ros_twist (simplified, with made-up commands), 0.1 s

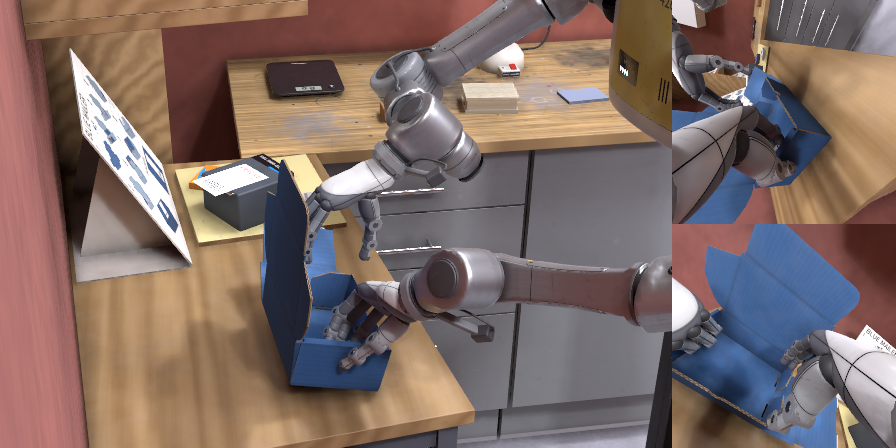R 621 14 127, 17 0 -99, 99 -3 17, 76, tips 11 5 134, 25 97 136, 7 97 135, -11 98 131. L 658 190 66, 66 0 -75, 4 100 3, 5, tips 17 -41 134, 25 -62 135, 6 -62 135, -11 -61 131. Base. Camera 985 1333 911, -23 -85 -47, -96 27 -1

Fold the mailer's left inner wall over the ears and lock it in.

right_twist: {linear: {x: 0.034, y: -0.040, z: -0.044}, angular: {x: 0.03, y: 0.11, z: -0.11}}
right_gripper: {position: 0.080}
right_thumb: {thumb_x: -0.003, thumb_y: -0.015, thumb_z: 0.000}
right_index: {index_x: 0.000, index_y: 0.012, index_z: 0.000}
right_middle: {middle_x: 0.000, middle_y: 0.021, middle_z: 0.000}
right_ring: {ring_x: 0.000, ring_y: 0.000, ring_z: 0.000}
left_twist: {linear: {x: 0.005, y: 0.001, z: 0.001}, angular: {x: -0.28, y: -0.03, z: 0.30}}
left_gripper: {position: 0.000}
left_thumb: {thumb_x: 0.000, thumb_y: 0.000, thumb_z: 0.000}
left_index: {index_x: 0.000, index_y: 0.000, index_z: 0.000}
left_middle: {middle_x: 0.000, middle_y: 0.000, middle_z: 0.000}
left_ring: {ring_x: 0.000, ring_y: 0.000, ring_z: 0.000}
cmd_vel: {linear: {x: 0.000, y: 0.000}, angular: {z: 0.00}}
